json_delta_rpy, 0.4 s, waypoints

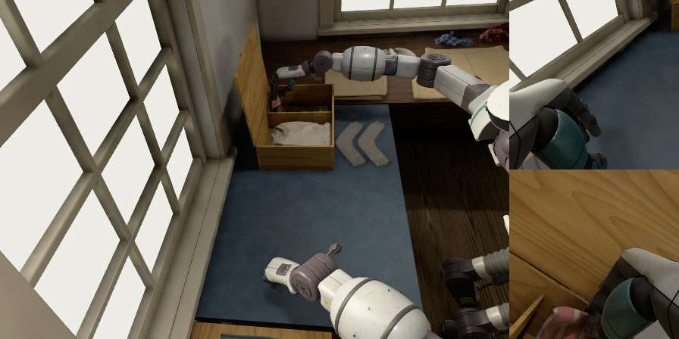R 873 -714 138, 49 2 -87, 87 3 49, 0, tips 20 43 153, 28 62 154, 6 58 153. L 738 262 134, -7 -16 -99, -91 42 0, 27, tips 21 -35 153, 30 -82 154, 6 -82 154. Base. Camera 632 882 1156, 18 -72 -67, -98 -14 -11

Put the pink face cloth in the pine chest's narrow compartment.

{"right": {"position": {"x": -76.1, "y": -1.4, "z": -45.2}, "rotation": {"roll": -0.8, "pitch": 18.8, "yaw": -0.3}, "thumb": {"thumb_x": 4.2, "thumb_y": 26.7, "thumb_z": -9.6}, "index": {"index_x": 0.9, "index_y": -18.3, "index_z": -7.2}, "middle": {"middle_x": 0.6, "middle_y": -6.1, "middle_z": -3.2}}, "left": {"position": {"x": -0.3, "y": 0.1, "z": 0.2}, "thumb": {"thumb_x": 0.1, "thumb_y": -0.2, "thumb_z": 0.5}, "index": {"index_x": -0.1, "index_y": -0.5, "index_z": 0.2}, "middle": {"middle_x": 0.0, "middle_y": -0.1, "middle_z": 0.0}}}
